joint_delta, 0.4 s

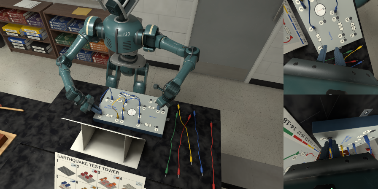R joints 59 25 -69 72 -78 67 112, 509 -16 867, -12 69 -72, -98 -18 -1, 12. L joints 102 63 -106 80 -67 91 71, 464 378 994, -16 -25 -96, -82 57 -1, 26. Torso joints 407. Base. Camera 1206 442 1883, -66 -16 -73, -26 97 2

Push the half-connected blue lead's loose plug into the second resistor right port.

R492492494482495496486488 L499497500496501501498500 B500500500
